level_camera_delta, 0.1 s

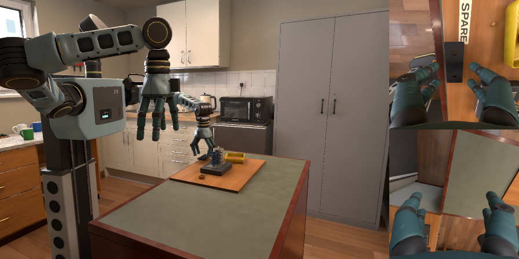R -86 109 613, 0 100 0, 27 0 96, 112, tips 19 -66 131, 19 66 131, -19 66 131, -19 -66 131. L 38 342 1237, 0 100 0, 87 0 -49, 53, tips 19 35 131, 19 -34 131, -19 -35 131, -19 35 131. Base. Camera 1253, 0 18 98, 100 1 0

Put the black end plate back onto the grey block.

R500500500500500500500 L500511500500500500490t500495500i500505500m500505500r500495500 B500500500
